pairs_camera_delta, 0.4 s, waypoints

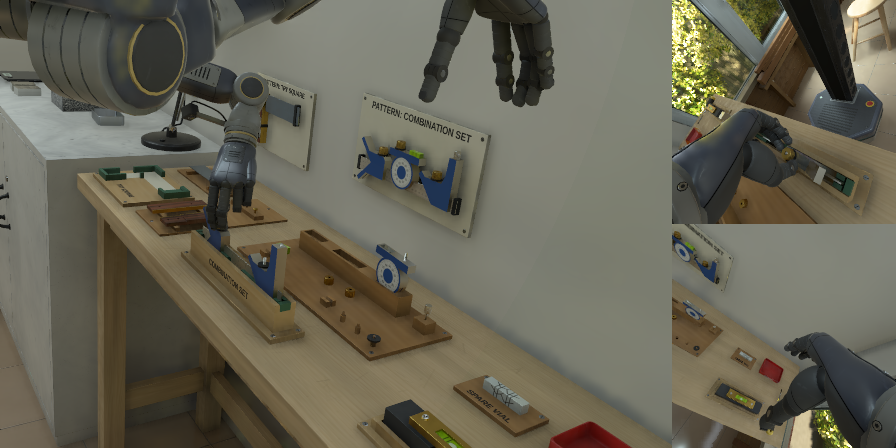R 137 -134 676, -12 93 34, 82 -10 56, 96, tips 15 -12 123, 21 106 124, 4 106 125, -13 107 122, -28 104 102. L -205 -8 1204, -12 93 35, 4 -34 94, 22, tips 17 -28 124, 24 -66 125, 6 -65 125, -10 -41 61, -22 -40 55. Base. Camera 534, 12 -93 -34

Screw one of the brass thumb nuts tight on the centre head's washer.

R: position x=+1 y=+1 z=+0 rotation rx=-0.1 ry=+0.0 rz=+0.0 | L: position x=+1 y=+1 z=+0 rotation rx=+0.1 ry=-2.2 rz=-0.9 grip=-1 thumb thumb_x=-1 thumb_y=+0 thumb_z=+0 index index_x=+0 index_y=+1 index_z=+0 middle middle_x=+0 middle_y=+0 middle_z=+0 ring ring_x=+0 ring_y=+0 ring_z=+3 little little_x=+0 little_y=+1 little_z=+4
